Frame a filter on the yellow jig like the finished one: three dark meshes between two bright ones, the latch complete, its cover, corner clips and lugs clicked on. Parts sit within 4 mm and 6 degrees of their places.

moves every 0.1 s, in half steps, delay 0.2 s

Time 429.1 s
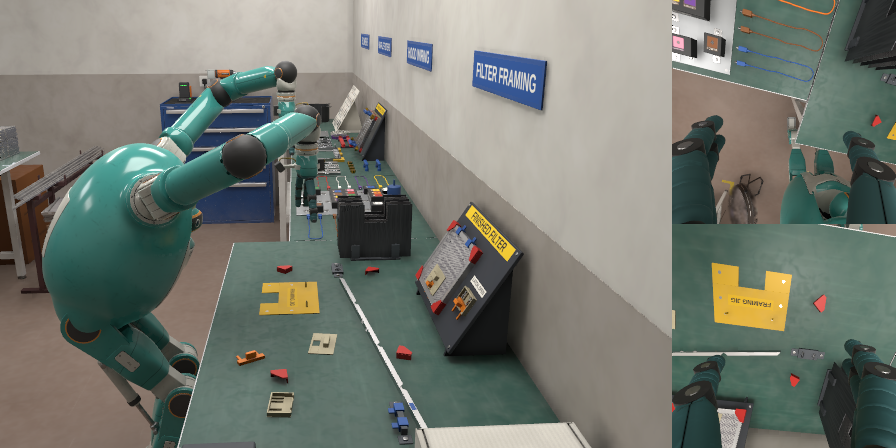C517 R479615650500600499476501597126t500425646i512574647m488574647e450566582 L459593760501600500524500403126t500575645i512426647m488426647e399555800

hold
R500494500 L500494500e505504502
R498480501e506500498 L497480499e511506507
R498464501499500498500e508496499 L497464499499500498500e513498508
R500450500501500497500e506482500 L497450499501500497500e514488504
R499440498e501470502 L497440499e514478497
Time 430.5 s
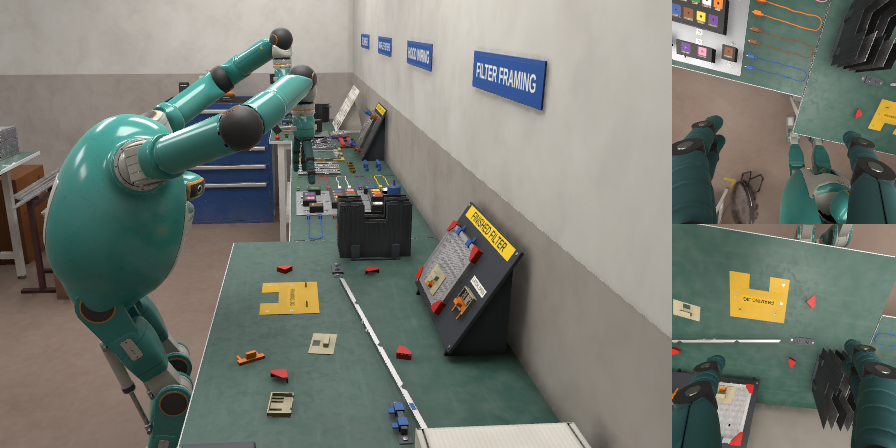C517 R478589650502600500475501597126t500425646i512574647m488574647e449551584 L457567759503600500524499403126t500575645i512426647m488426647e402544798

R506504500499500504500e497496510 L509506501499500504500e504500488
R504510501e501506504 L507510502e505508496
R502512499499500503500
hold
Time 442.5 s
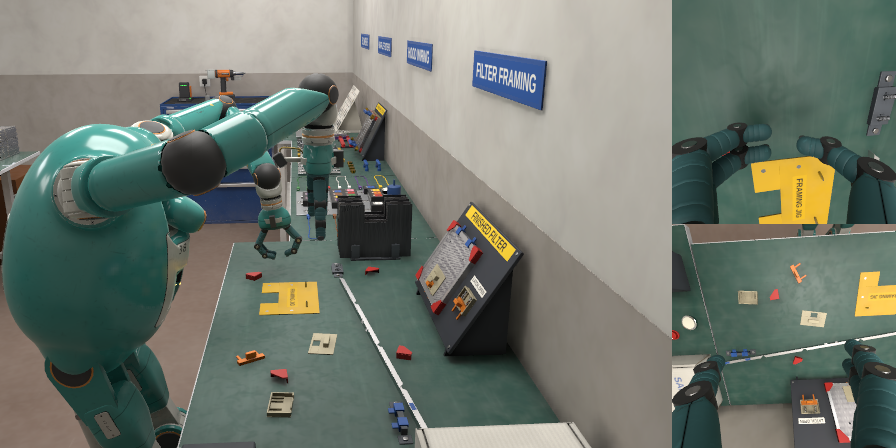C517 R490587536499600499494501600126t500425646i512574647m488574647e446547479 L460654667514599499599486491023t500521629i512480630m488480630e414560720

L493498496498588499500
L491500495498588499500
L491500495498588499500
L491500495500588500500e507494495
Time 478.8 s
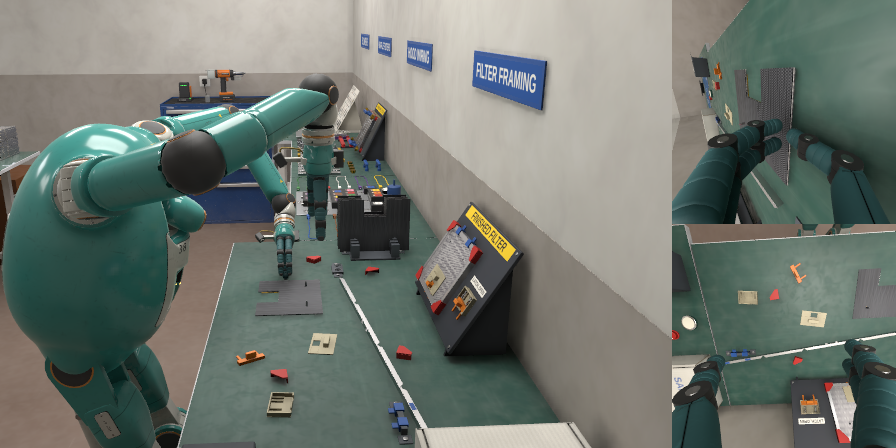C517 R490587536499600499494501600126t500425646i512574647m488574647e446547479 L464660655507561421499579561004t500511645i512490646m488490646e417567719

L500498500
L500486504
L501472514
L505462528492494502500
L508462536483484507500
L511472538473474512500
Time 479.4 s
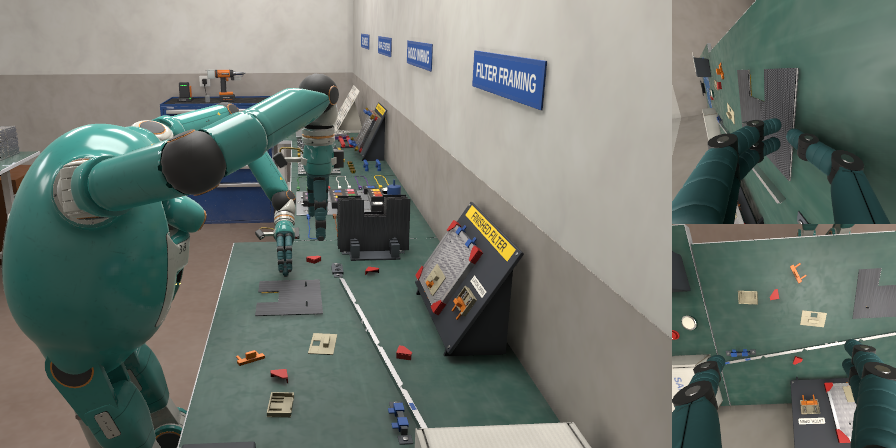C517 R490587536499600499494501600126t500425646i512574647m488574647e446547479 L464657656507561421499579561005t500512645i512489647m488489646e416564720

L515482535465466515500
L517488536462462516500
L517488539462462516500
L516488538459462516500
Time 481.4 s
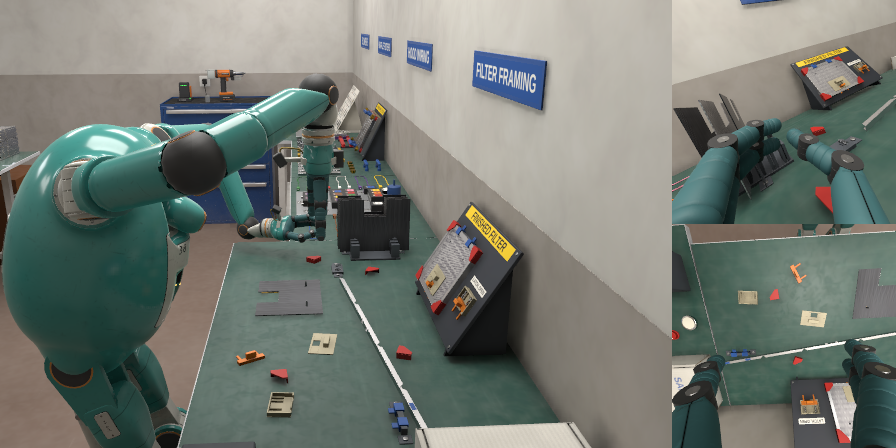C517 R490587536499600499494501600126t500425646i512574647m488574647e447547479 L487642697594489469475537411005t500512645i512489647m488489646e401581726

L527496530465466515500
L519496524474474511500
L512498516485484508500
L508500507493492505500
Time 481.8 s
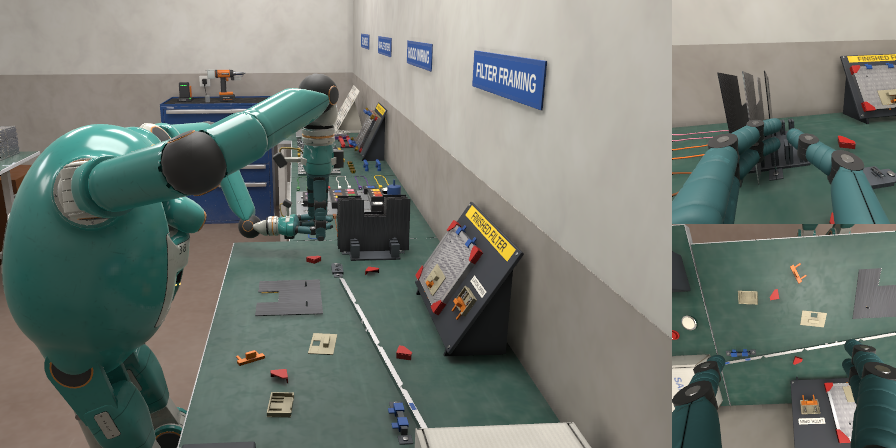C517 R490587536499600499494501600126t500425646i512574647m488574647e447547479 L493641705600496498498508400005t500512645i512489647m488489646e402580726

L502500501
hold
hold
L512500502498500499500
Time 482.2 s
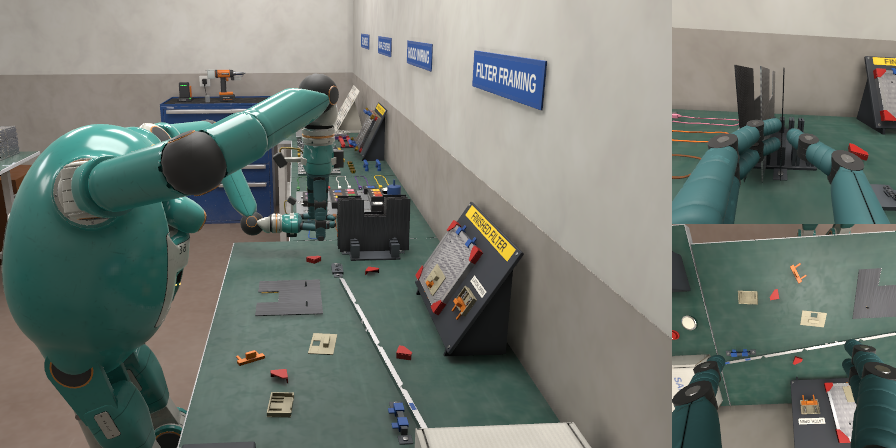C517 R490587536499600499494501600126t500425646i512574647m488574647e447547479 L495641707600500506506500400005t500512645i512489647m488489646e402579726

L523500503
L528500504498500499500
L527500505
L521500503
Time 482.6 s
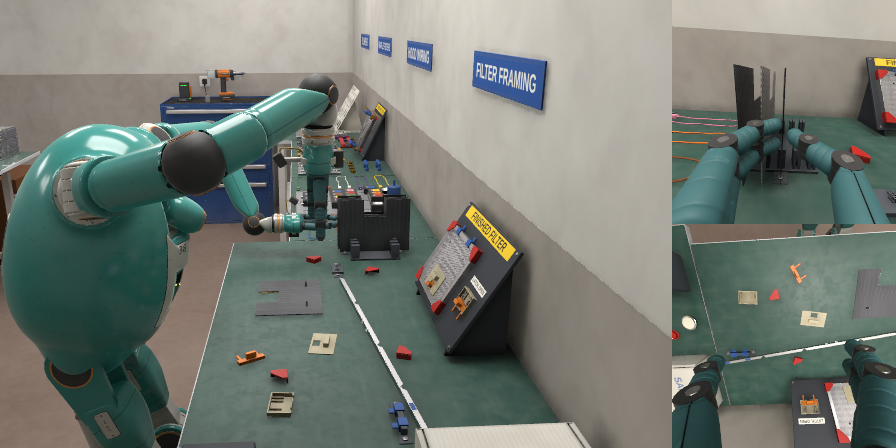C517 R490587536499600499494501600126t500425646i512574647m488574647e447547479 L497641707600500506506499400005t500512645i512489647m488489646e403579726

L517500502
L509500500
hold
L502500501
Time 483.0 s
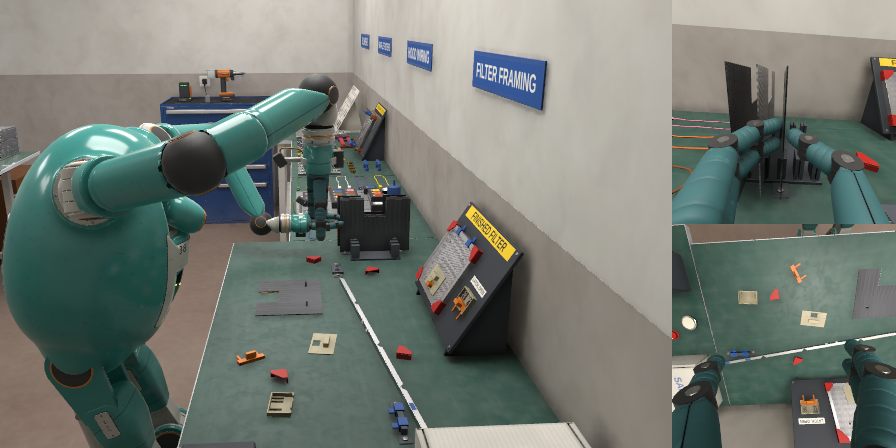C517 R490587536499600499494501600126t500425646i512574647m488574647e447547479 L502641708600500506506499400005t500512645i512489647m488489646e405581725

Lt500497500i500504500m500503500
L500500500t500496500i500505500m500504500
Lt500496500i500505500m500504500
Lt500496500i500504500m500504500
Lt500498499i500503499m500501500
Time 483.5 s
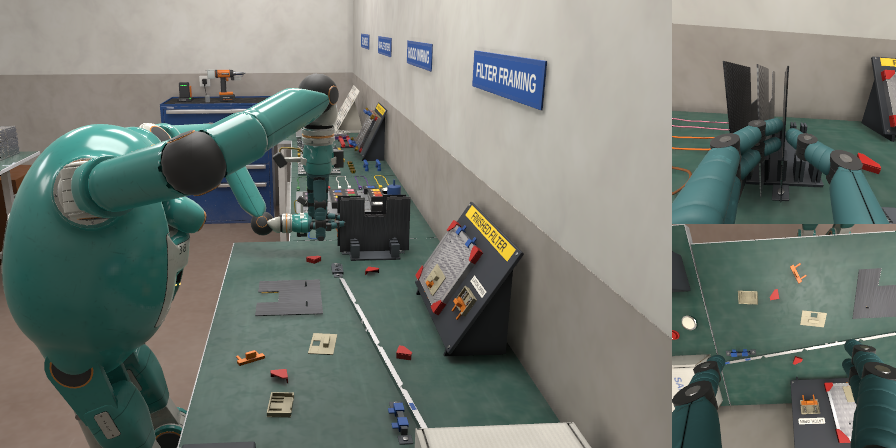C517 R490587536499600499494501600126t500425646i512574647m488574647e447547479 L502641708600500506506499400001t500510645i512492647m488491646e405581725

Lt500492496i500507497m500505498
Lt500486492i500511494m500510495
Lt500485492i500512494m500511495
Lt500485492i500513494m500511495
hold
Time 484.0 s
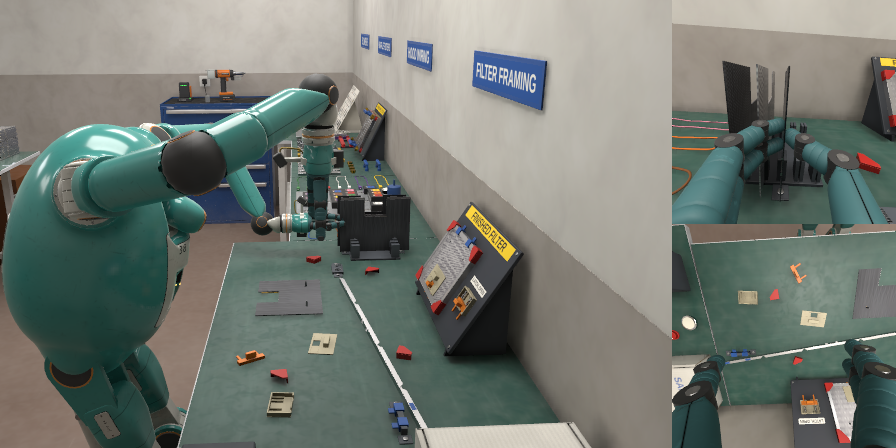C517 R490587536499600499494501600126t500425646i512574647m488574647e447547479 L502641708600500506506499400000t500507645i512494647m488494646e405581725

hold
L500484500
L500462500
L502430501e480446507
L501410498501502498500e473434508
L493414487508508493500
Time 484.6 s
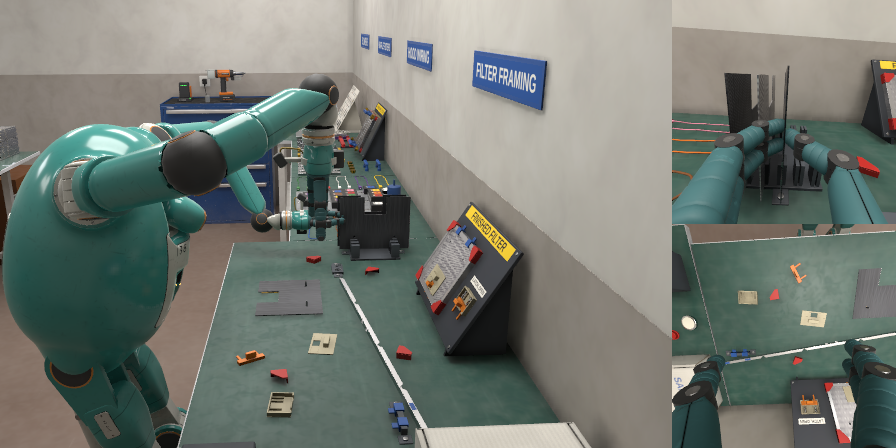C517 R490587536499600499494501600126t500425646i512574647m488574647e447547479 L502637708600500506506499400000t500507645i512494646m488494646e404578725

L481444472517518489500
L476470457528528479500
L468500446535534473500
L463516439539536471500
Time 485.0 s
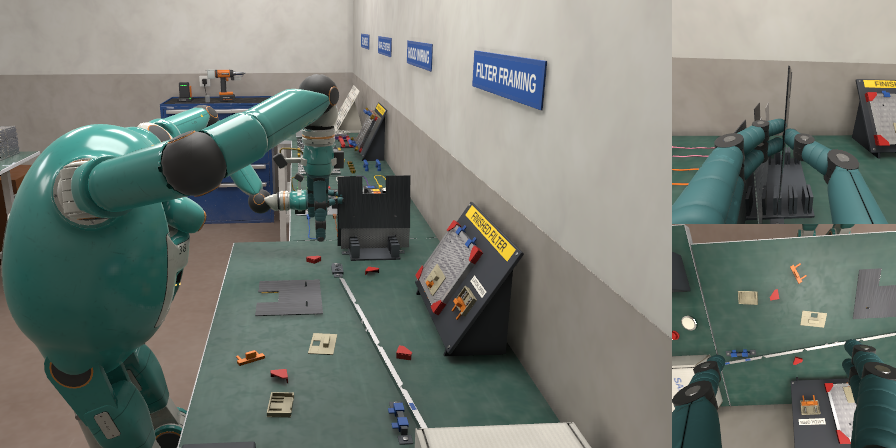C517 R490587536499600499494501600126t500425646i512574647m488574647e447547479 L500621705600495500500505400000t500507645i512494646m488494646e398567727

L462518436539538471500
L465518440536538472500
L465522447538538473500
L469526453539538471500
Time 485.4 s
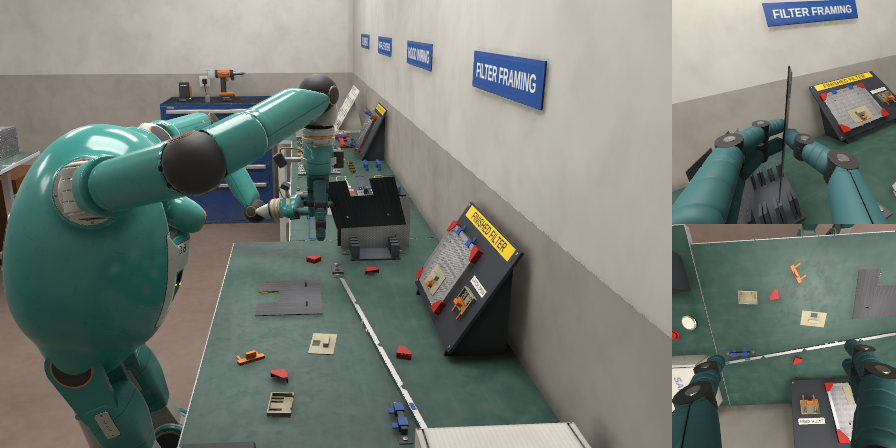C517 R490587536499600499494501600126t500425646i512574647m488574647e447547479 L493622692593479471479534408000t500507645i512494646m488494646e399573727

L469526456539538471500e525522491
L469528456539538471500e528518490
L468528455539538471500
L466532454538536473500
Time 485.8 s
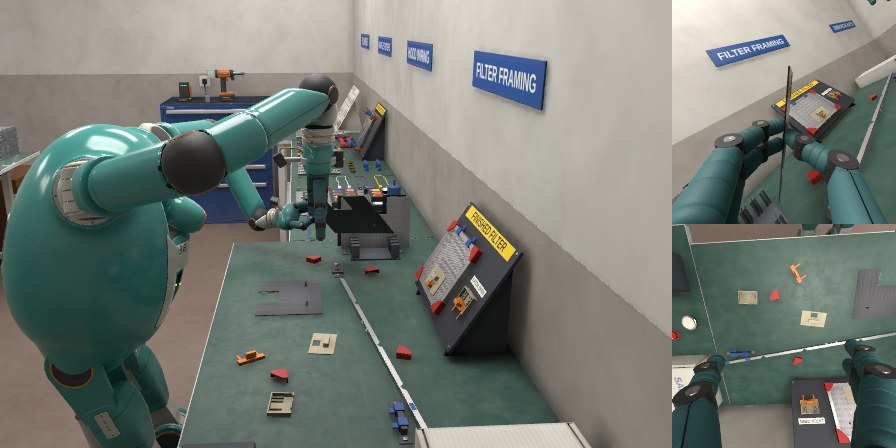C517 R490587536499600499494501600126t500425646i512574647m488574647e446547479 L485627680576474440467564430000t500507645i512494646m488494646e403578726

L468528455539536471500
L467530452540538472500
L467530452540538472500
L467528452538538473500
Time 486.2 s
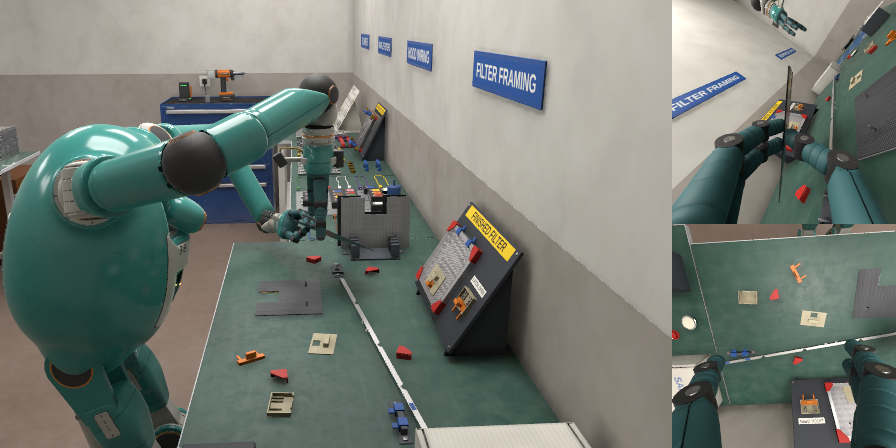C517 R490587536500600499494501600126t500425646i512574647m488574647e447547479 L477633670551481416469587461000t500507645i512494646m488494646e408581724

L467528452538538473500
L468528455537536474500
L472524460534532475500e521476491
L479518468527524480500
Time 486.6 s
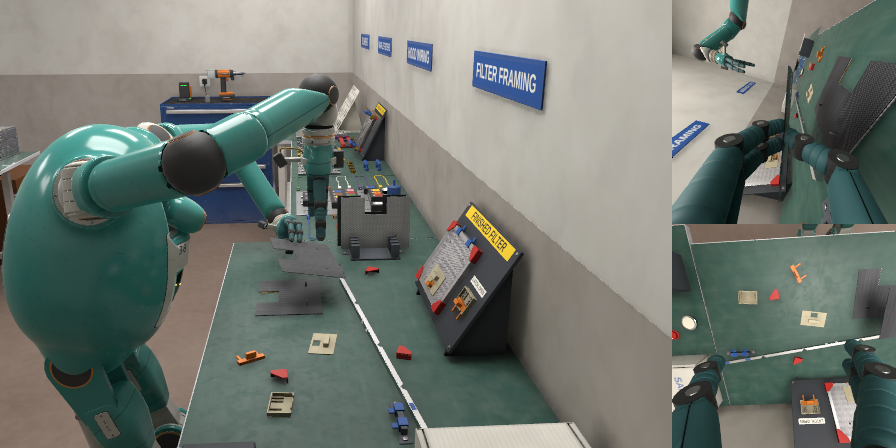C517 R490587536499600499494501600126t500425646i512574647m488574647e447547479 L470640659524500403483598496000t500507645i512494646m488494646e412580722

L486510479517516489500
L492508489507508495500
hold
L500500500500500500500
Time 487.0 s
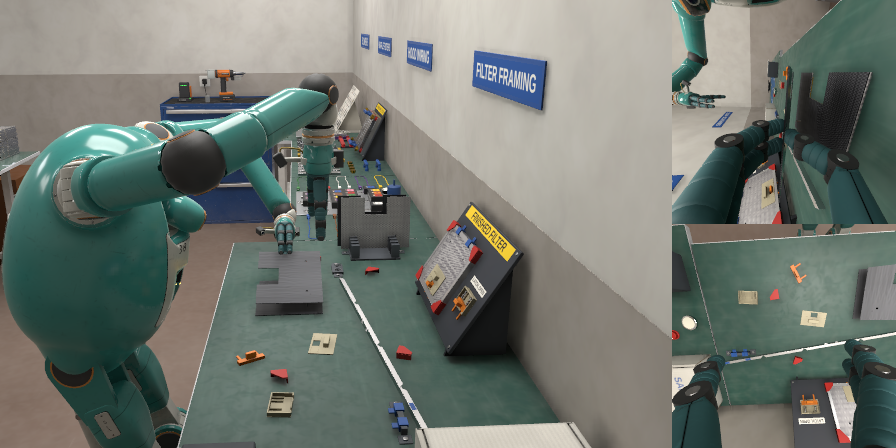C517 R490587536499600499494501600126t500425646i512574647m488574647e446547479 L464645652507518402498598518000t500507645i512494646m488494646e415576721

hold
L500500500
L501512498496498500500
L501524494491498500500
L501528494491498500500
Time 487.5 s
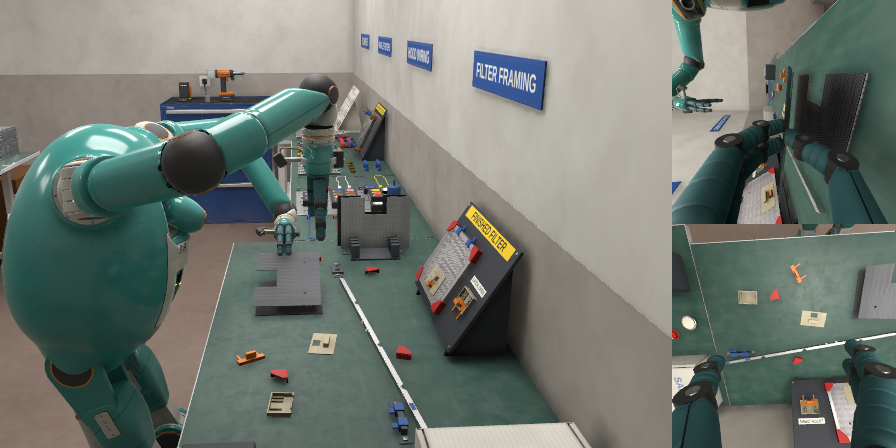C517 R490587536499600499494501600126t500425646i512574647m488574647e446547479 L464645652506519402499598519000t500507645i512494646m488494646e416576721

L500524496
L500522500497498501500
L500522500502500501500
L500518500509500500500
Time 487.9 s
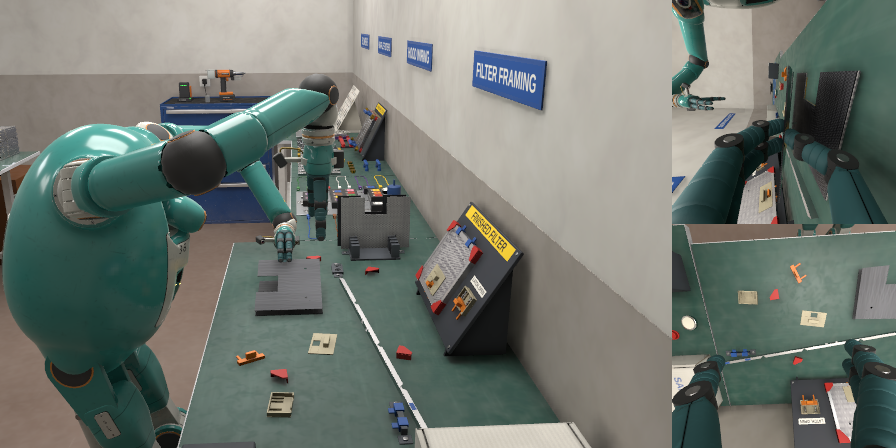C517 R490587536499600499494501600126t500425646i512574647m488574647e446547479 L464650651507514401499599513000t500507645i512494646m488494646e417582719

L501514503518500501500
L500514504526500503500
L499514502533500502500
L500516500538500502500
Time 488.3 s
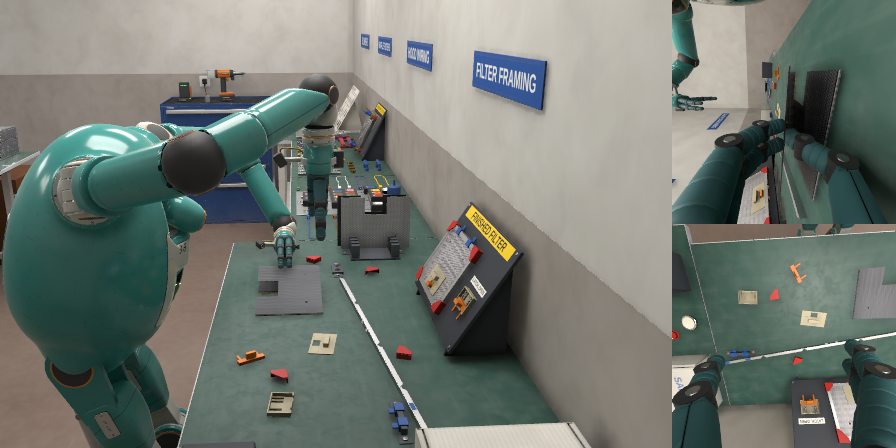C517 R490587536499600499494501600126t500425646i512574647m488574647e446547479 L464655651508519402499598519000t500507645i512494646m488494646e418583719

L500516500536500501500
L499514502530502503500
L499512502524502502500t500488495i500509496m500508497
L500506500520500502500t500496498i500503499m500503499
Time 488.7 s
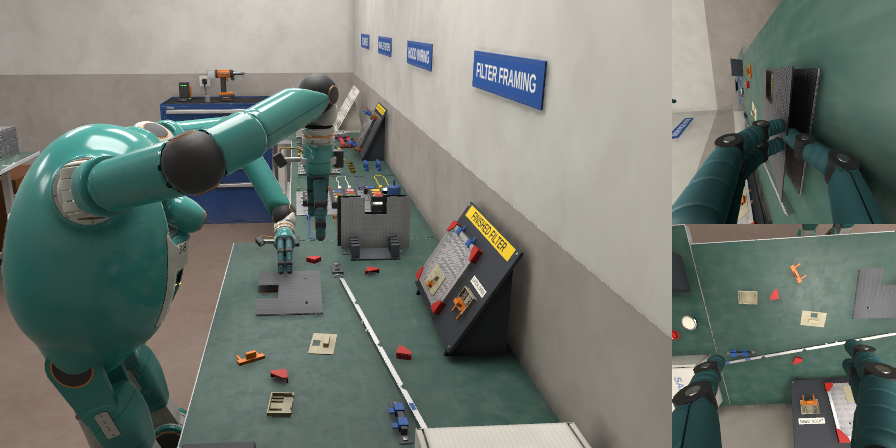C517 R490587536499600499494501600126t500425646i512574647m488574647e446547479 L464658651507543410497590543000t500508645i512494646m488494646e418574720

L501502503518500501500t500500499i500499500m500499500
L500502509513500500500t500501499i500498500m500498500
L499502515509500500500t500502499i500498500m500497500
L497502519
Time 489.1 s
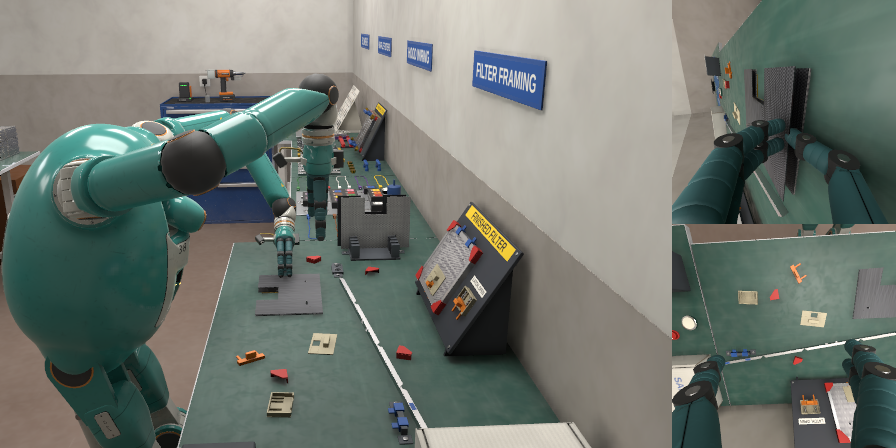C517 R490587536499600499494501600126t500425646i512574647m488574647e446547479 L464660651506556418496583556000t500510646i512493647m488493646e418569719

L499500515502500501500
L500500509i500498500
Lm500499500
hold
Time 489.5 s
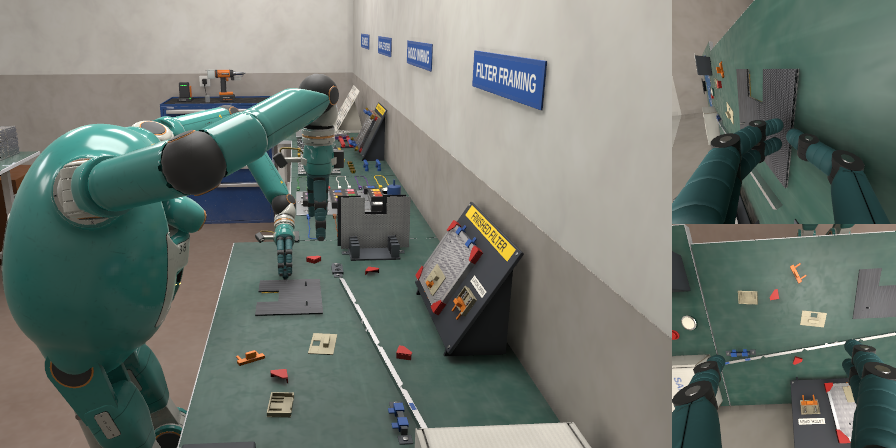C517 R490587536499600499494501600126t500425646i512574647m488574647e446547479 L464660655506560420496580560004t500512645i512491647m488490646e418567719

hold
L499486506t500500501
L500472516e489476503
L504462530494494503500e480476507
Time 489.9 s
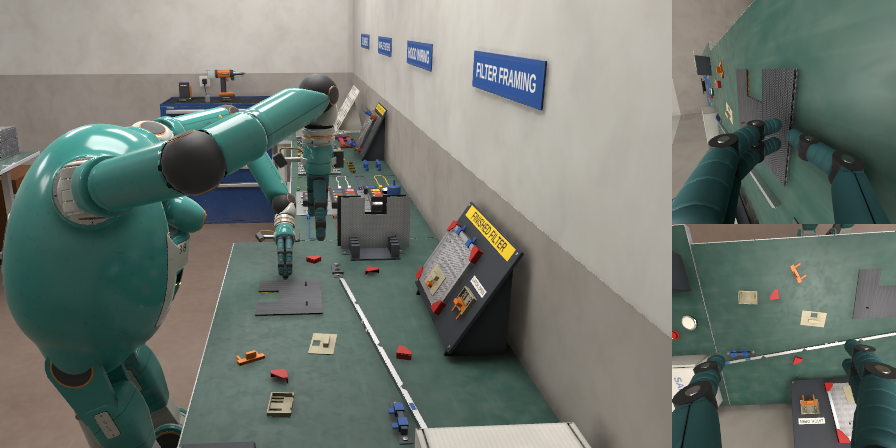C517 R490587536499600499494501600126t500425646i512574647m488574647e446547479 L464660655506560420496580560005t500512645i512489647m488490646e418567719

L508462536485486506500e473490512
L510472544474474511500e472508514
L514482546465466515500
L517488548462462516500
